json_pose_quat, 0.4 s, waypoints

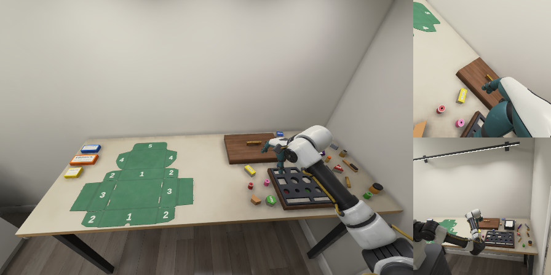R 472 -404 193, 3 0 -100, 100 4 3, 96, tips 15 -12 123, 23 106 124, 6 106 125, -10 40 66, -21 39 60. Base. Camera 75 -27 706, 75 -19 -63, -25 -97 0
{"arm": {"position": [0.472, -0.404, 0.193], "rotation": [0.009, 0.692, 0.722, 0.010], "gripper": 0.096, "thumb": [0.015, -0.012, 0.123], "index": [0.023, 0.106, 0.124], "middle": [0.006, 0.106, 0.125], "ring": [-0.010, 0.040, 0.066], "little": [-0.021, 0.039, 0.060]}, "base": [0.000, 0.000, 0.000]}

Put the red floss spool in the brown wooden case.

{"arm": {"position": [0.461, -0.381, 0.140], "rotation": [-0.005, 0.710, 0.705, 0.003], "little": [-0.021, 0.038, 0.060]}}
